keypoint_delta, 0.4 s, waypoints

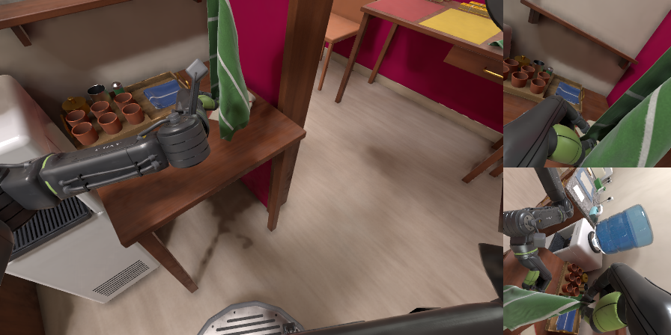R -51 113 452, -16 92 36, -94 -3 -35, 0, tips 13 41 123, 17 52 124, 7 45 63, -11 43 56, -22 42 51. L -82 335 460, 52 45 73, 81 0 -58, 0, tips 14 -39 124, 17 -52 124, 6 -45 63, -10 -43 56, -22 -41 51. Base. Head -8 52. Camera 536, 0 79 61, 100 0 0

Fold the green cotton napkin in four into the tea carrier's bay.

R501499498t503508497i501490495m500500500r500500500l501499501 L499498501500503498500502498t502488496i502510496m500500501r500500500l501501501 B500500500 E500500
